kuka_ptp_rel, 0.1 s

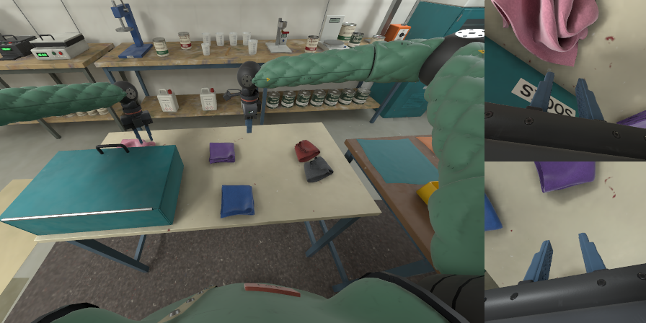R joints 100 36 -105 108 -85 79 -20, 727 -83 182, 0 0 -100, 100 1 0, 40. L joints 97 55 -111 93 102 -82 63, 777 392 102, -21 -4 -98, 45 -89 -6, 33. Torso joints 685. Base. Head -5 48. Camera 136 -5 625, 66 -6 -75, -9 -100 0

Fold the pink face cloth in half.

R: PTP_REL {A1 0.16, A2 0.03, A3 0.10, A4 0.02, A5 0.18, A6 0.15, A7 -0.03}
L: PTP_REL {A1 0.44, A2 -0.32, A3 -1.04, A4 -0.36, A5 0.91, A6 0.43, A7 0.10}
SET_torso({t1 -2.7})
